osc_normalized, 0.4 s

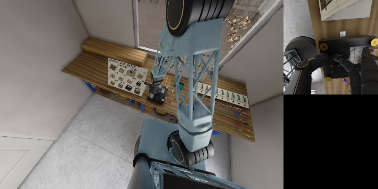R 479 193 851, 5 -1 -100, 95 -31 5, 12, tips 0 -20 175, 30 105 172, 0 16 177, -30 100 175. Base. Camera 4 216 1662, 48 10 -87, 20 -98 0

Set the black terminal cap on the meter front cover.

[0.000, 0.000, 0.017, 0.000, 0.000, 0.000, 1.00, 0.000, 0.000, 0.000, 0.000, 0.000, 0.000, 0.000, 0.000, 0.000, 0.000, 0.000, 0.000, 0.000, 0.000, 0.000]
